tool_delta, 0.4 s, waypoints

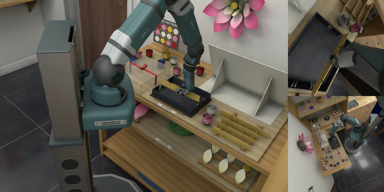R 212 774 1114, -50 78 37, 38 58 -72, 0, tips 38 57 115, 21 46 120, 5 46 118. Base. Camera 859, 3 59 80, 100 -5 0

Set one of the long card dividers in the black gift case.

R501503507500500501500t495499502i500499499m500500500 B500500500
